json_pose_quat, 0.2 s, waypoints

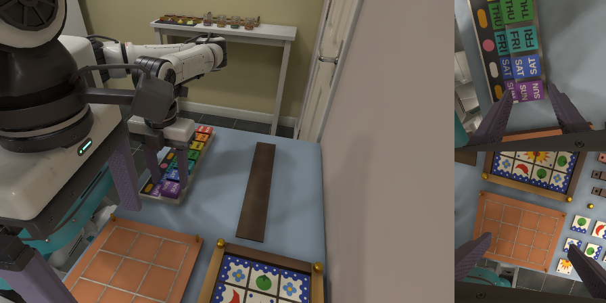R 318 -208 224, 0 0 -100, 0 -100 0, 128. L 286 71 59, 0 -1 -100, 99 -11 0, 59. Base. Camera 474 -357 504, -9 78 -62, 99 14 3
{"right": {"position": [0.318, -0.208, 0.224], "rotation": [0.000, 1.000, 0.000, 0.000], "gripper": 0.128}, "left": {"position": [0.286, 0.071, 0.059], "rotation": [0.003, 0.744, 0.668, -0.001], "gripper": 0.059}, "base": [0.000, 0.000, 0.000]}

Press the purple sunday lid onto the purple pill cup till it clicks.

{"right": {"position": [0.318, -0.209, 0.224]}, "left": {"position": [0.294, 0.065, 0.098], "gripper": 0.089}}
